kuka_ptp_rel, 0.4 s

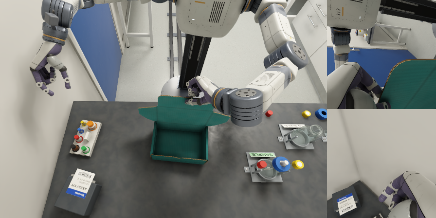R joints 78 74 -57 98 62 -68 87, 633 -441 1159, 49 41 -77, 64 -76 0, 22, tips 15 21 124, 15 73 126, 7 43 74, -10 40 66, -21 39 59. L joints 89 9 -66 49 128 -107 -135, 570 -29 1117, 5 -64 -77, 100 8 0, 0, tips 15 -39 125, 16 -55 126, 6 -43 75, -10 -40 67, -21 -39 60. Torso joints 688. Base. Camera 892 -65 1638, -46 -7 -89, -18 98 1

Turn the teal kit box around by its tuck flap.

R: PTP_REL {A1 0.01, A2 0.07, A3 0.02, A4 0.12, A5 0.01, A6 -0.04, A7 0.05}
R: GRIP(22.2)
L: PTP_REL {A1 1.08, A2 -0.18, A3 1.07, A4 -0.38, A5 0.58, A6 -0.49, A7 1.49}
L: GRIP(0.3)
L: SET_thumb({thumb_x 3.1, thumb_y -22.3, thumb_z -12.0})
L: SET_index({index_x 4.3, index_y 20.7, index_z -12.1})
L: SET_middle({middle_x 0.0, middle_y 0.0, middle_z -3.1})
L: SET_ring({ring_x 0.0, ring_y 0.0, ring_z -3.3})
L: SET_little({little_x -0.3, little_y 0.0, little_z -3.0})
